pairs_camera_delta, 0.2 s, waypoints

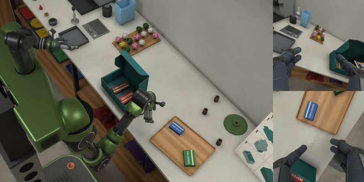R 81 121 1830, 17 63 76, -29 77 -57, 62, tips 0 -40 145, 12 39 147, -12 39 147. L -366 -257 1945, 72 -9 68, 66 37 -65, 92, tips 0 55 145, 12 -54 147, -12 -54 146. Base. Camera 1679, 5 -58 -81

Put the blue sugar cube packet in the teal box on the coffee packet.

R: position x=+78 y=+15 z=+7 rotation rx=-1.0 ry=+9.0 rz=+11.7 grip=+1 thumb thumb_x=+0 thumb_y=+0 thumb_z=+0 index index_x=+0 index_y=+0 index_z=+0 middle middle_x=+0 middle_y=+0 middle_z=+0 | L: position x=+0 y=+0 z=+0 rotation rx=+0.0 ry=+0.1 rz=-0.1 grip=+1 thumb thumb_x=+0 thumb_y=+0 thumb_z=+0 index index_x=+0 index_y=+0 index_z=+0 middle middle_x=+0 middle_y=+0 middle_z=+0 | base forward=+0 left=+0 turn_left=+0.0
